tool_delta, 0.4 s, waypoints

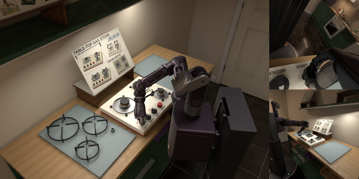R 42 987 915, 0 100 0, 5 0 -100, 29, tips 11 18 104, 20 58 105, 6 59 105, -8 35 47, -18 35 43. Base. Camera 1873, 0 64 77, 100 0 0

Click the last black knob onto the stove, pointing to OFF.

R500499510500500500486t501518495i499491498m500492497r499501500l500500500 B500500500
